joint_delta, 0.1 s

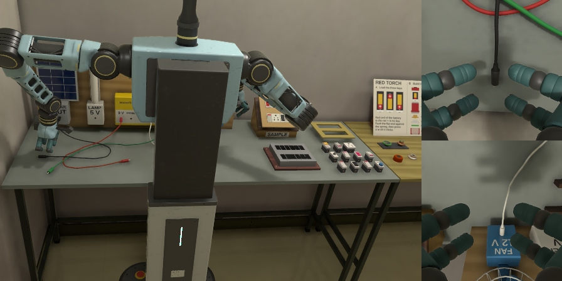R joints 0 51 -14 138 46 -103 -45, 352 -250 177, 17 -1 -99, 0 100 -1, 39, tips 19 -28 112, 19 28 112, -19 28 112, -19 -28 112. L joints -3 98 -51 111 58 -36 34, 288 489 38, 11 13 -98, -99 8 -10, 28, tips 19 22 110, 19 -22 109, -19 -21 109, -19 21 109. Torso joints 778. Base. Camera -1074 146 874, 85 -19 -49, -16 -98 10

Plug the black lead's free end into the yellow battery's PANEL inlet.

R500500500500500500500501t500500500i500501500m500500500r500500500 L501427528385724472241490t500493497i500508496m500508496r500492496
